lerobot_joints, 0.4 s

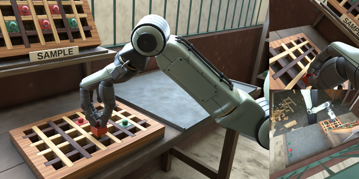R joints -78 1 128 -17 -94 21, 218 438 89, 1 2 -100, 64 76 2, 5, tips 19 43 149, 31 65 150, 8 68 150, -14 51 67. Torso joints 578. Base. Camera -332 433 393, 92 -14 -37, -15 -99 3
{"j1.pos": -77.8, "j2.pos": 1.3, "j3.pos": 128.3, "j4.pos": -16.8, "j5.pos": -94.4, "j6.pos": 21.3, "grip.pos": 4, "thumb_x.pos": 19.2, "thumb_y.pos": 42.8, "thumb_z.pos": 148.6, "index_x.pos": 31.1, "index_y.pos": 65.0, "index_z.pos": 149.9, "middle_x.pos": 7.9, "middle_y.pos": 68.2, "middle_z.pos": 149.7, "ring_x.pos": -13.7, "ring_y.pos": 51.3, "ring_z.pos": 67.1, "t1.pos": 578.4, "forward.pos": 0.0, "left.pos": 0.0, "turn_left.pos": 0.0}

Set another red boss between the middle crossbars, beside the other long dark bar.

{"j1.pos": -77.4, "j2.pos": 0.5, "j3.pos": 126.1, "j4.pos": -16.4, "j5.pos": -92.0, "j6.pos": 22.5, "grip.pos": 0, "thumb_x.pos": 20.4, "thumb_y.pos": 51.7, "thumb_z.pos": 145.4, "index_x.pos": 29.8, "index_y.pos": 60.9, "index_z.pos": 148.6, "middle_x.pos": 7.8, "middle_y.pos": 63.9, "middle_z.pos": 147.7, "ring_x.pos": -13.7, "ring_y.pos": 51.3, "ring_z.pos": 67.0, "t1.pos": 578.4, "forward.pos": 0.0, "left.pos": 0.0, "turn_left.pos": 0.0}
